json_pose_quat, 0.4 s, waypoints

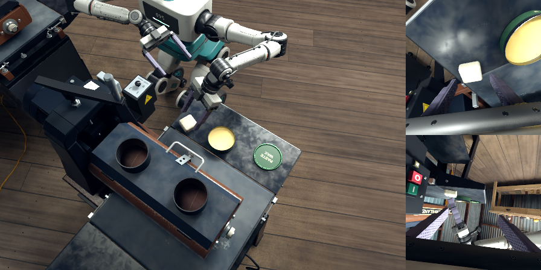R 316 221 933, 20 93 -31, -98 21 0, 128. L 471 408 887, 46 -20 -87, 40 92 0, 84. Camera 919 786 1914, -36 -26 -90, -58 81 0
{"right": {"position": [0.316, 0.221, 0.933], "rotation": [0.456, -0.510, 0.630, 0.367], "gripper": 0.128}, "left": {"position": [0.471, 0.408, 0.887], "rotation": [0.254, 0.196, 0.946, -0.052], "gripper": 0.084}}

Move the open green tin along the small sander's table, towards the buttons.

{"left": {"position": [0.464, 0.456, 0.900], "rotation": [0.259, 0.072, 0.963, -0.019], "gripper": 0.113}}
